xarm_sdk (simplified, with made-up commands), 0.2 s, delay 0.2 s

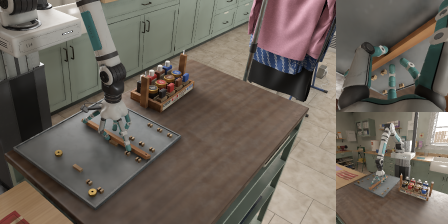R 558 -16 909, 0 0 -100, 5 100 0, 42, tips 0 -29 146, 113 -36 129, 17 23 146, -17 23 146, -112 -37 129. Base. Camera 1215 -725 1683, -43 70 -57, 82 57 9
arm.set_servo_cartesian([557.7, -16.2, 909.2, 179.7, -0.1, 177.0])
arm.set_gripper_position(226)
arm.move_thumb(0.0, -29.2, 146.5)
arm.move_index(112.9, -36.4, 128.9)
arm.move_middle(17.1, 23.5, 146.4)
arm.move_ring(-16.8, 23.4, 146.1)
arm.move_little(-112.3, -36.5, 129.0)
base.move(0.0, 0.0, 0.0)

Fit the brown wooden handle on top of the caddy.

arm.set_servo_cartesian([560.7, 1.1, 904.2, 179.8, 0.2, 171.8])
arm.move_thumb(0.0, -28.5, 146.4)
arm.move_index(112.8, -36.3, 129.0)
arm.move_middle(16.6, 23.3, 146.4)
arm.move_ring(-16.8, 23.5, 146.1)
arm.move_little(-112.4, -36.6, 128.9)
